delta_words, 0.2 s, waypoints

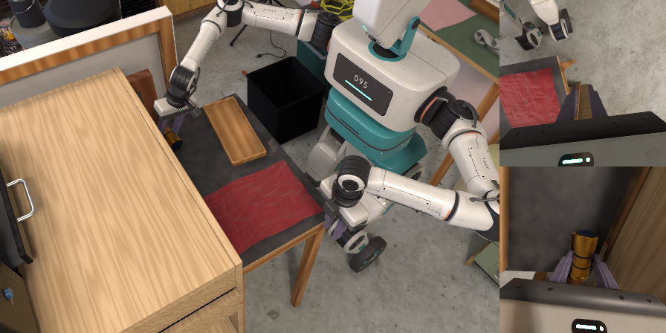R -271 1029 890, -32 95 1, -76 -25 -61, 48. L 225 956 494, 0 100 0, 49 0 -87, 26. Base. Camera 1064, 0 81 59, 100 -1 0

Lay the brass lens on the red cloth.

R right 2 up 16 tipaway 0 close 20 L right 0 B500500500
